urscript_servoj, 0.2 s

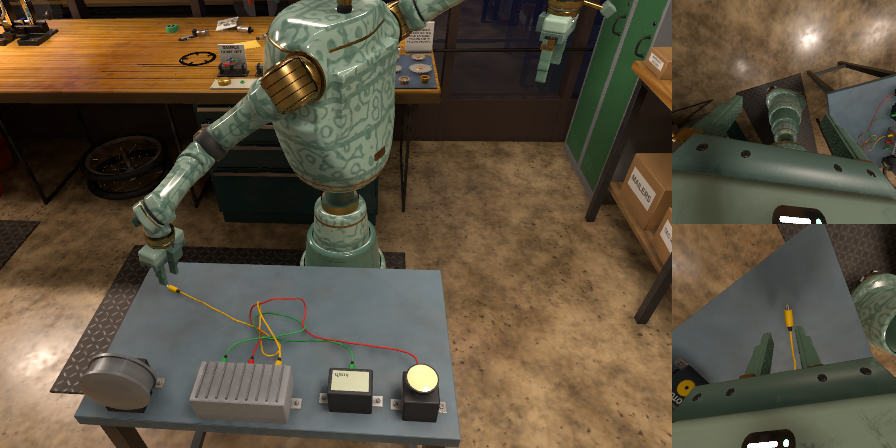R joints -49 6 77 105 83 -114 141, -123 -588 72, -11 -5 -99, -20 98 -3, 32. L joints 126 20 -106 70 161 -120 88, 511 133 477, 0 0 -100, 0 -100 0, 110. Torso joints 434. Base. Camera 723 -1021 937, -45 61 -65, 83 56 -4
servoj([-0.8599, 0.1133, 1.3489, 1.8322, 1.4411, -1.9854, 2.4524]) # right
rq_move(182) # right
servoj([2.2067, 0.3541, -1.8498, 1.2135, 2.8141, -2.1019, 1.5365]) # left
rq_move(0) # left
set_torso([0.434])
set_base([0.000, 0.000, 0.0000])

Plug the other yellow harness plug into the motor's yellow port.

servoj([-0.8359, 0.1041, 1.3544, 1.7793, 1.4027, -1.9597, 2.4931]) # right
servoj([2.2066, 0.3535, -1.8499, 1.2124, 2.8139, -2.1021, 1.5362]) # left
set_base([0.000, 0.000, 0.0001])
